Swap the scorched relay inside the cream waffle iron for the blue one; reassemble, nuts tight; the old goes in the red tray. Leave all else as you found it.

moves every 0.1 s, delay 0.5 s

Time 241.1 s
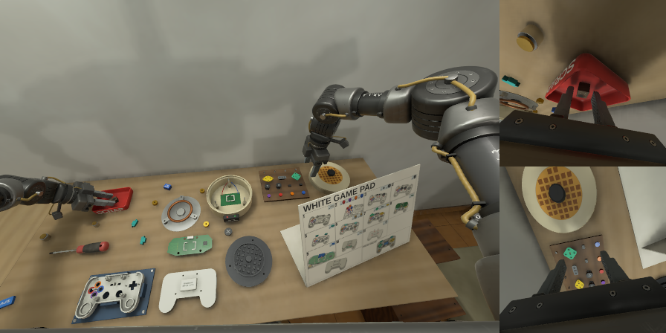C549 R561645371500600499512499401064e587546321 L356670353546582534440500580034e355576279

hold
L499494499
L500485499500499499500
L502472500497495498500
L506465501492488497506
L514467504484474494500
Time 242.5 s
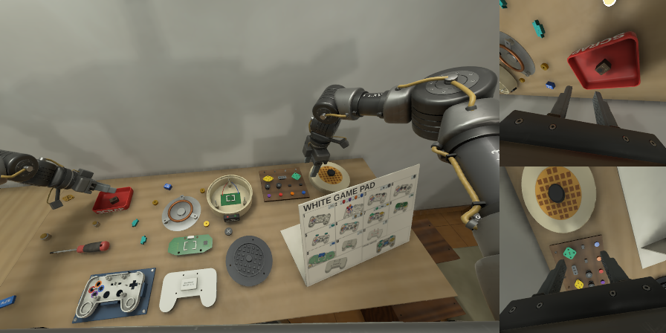C549 R561645372500600500511500401064e588546322 L365654357540587530412526540040e351563278

L524502506481449496500
L523503506482449497500
L522502506484449497500
L523502506485448498500
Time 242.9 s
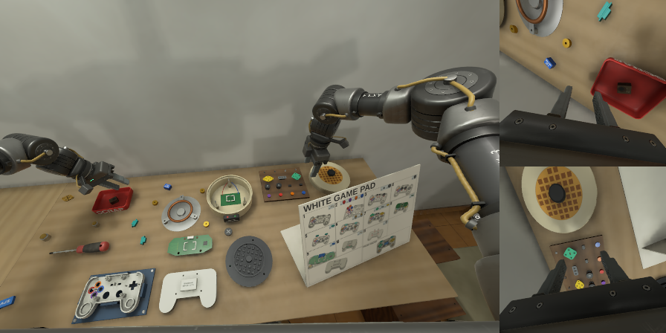C549 R561645371500600499511499401064e587546321 L375654360531592523413538468040e355563283

L523503505486448500500
L525502506487447501500
L526502506488447502500e553499543
L525504506490447503500e555493542
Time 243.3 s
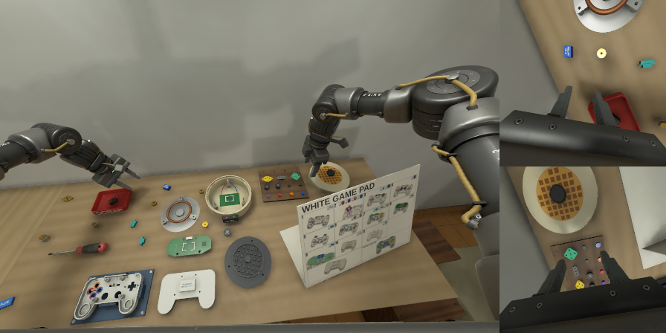C550 R559645371500600500512500401064e585545320 L383654363521596517459524412040e359565289

L524506506491449504500e559492540
L521512504493453504500e560502537
L516519502495461504500e560509533
L510525499497474503500e555513527
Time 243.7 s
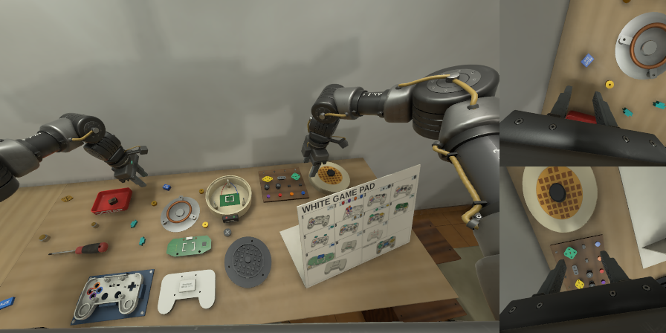C550 R559645370500600500512500401064e586545320 L393654366512599510529506404040e368569298

L504524497498486502500e549511521
L500516496
L500507495500498500500
hold
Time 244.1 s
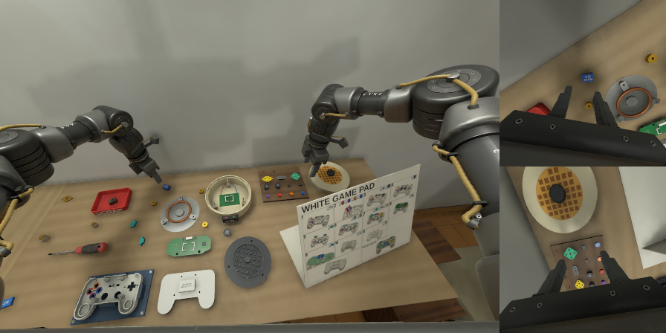C550 R559645370500600500512500401064e585545320 L403656369503600502583499445040e380567307

L499501495
hold
hold
L500509495500501500497
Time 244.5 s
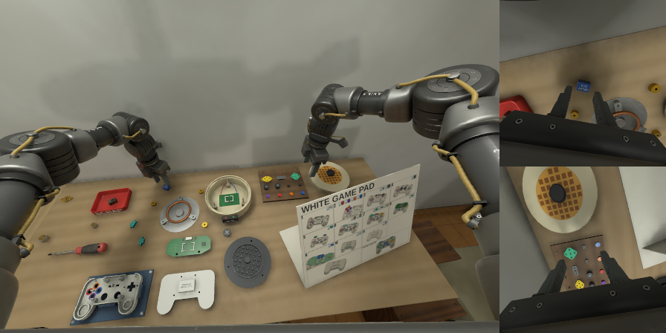C550 R559645370500600500512500401064e585545320 L406664370499600499595500468040e389571311

L500517495500501500497
L500521494
L500518495500501499503
L500512495
